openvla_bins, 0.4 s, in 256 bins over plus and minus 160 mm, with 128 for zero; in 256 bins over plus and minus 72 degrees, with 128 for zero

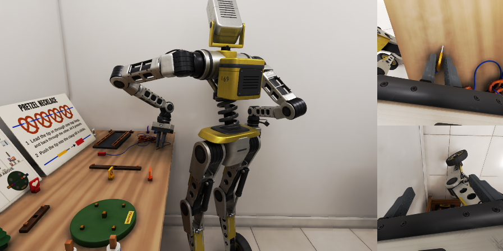R 382 116 1274, -2 96 28, 27 27 -92, 110. L -156 106 1110, -18 98 -8, -92 -14 38, 17. Base. Camera 1208, 4 -96 -27

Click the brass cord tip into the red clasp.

128 128 128 128 128 128 255 127 128 128 128 128 128 57 128 128 128
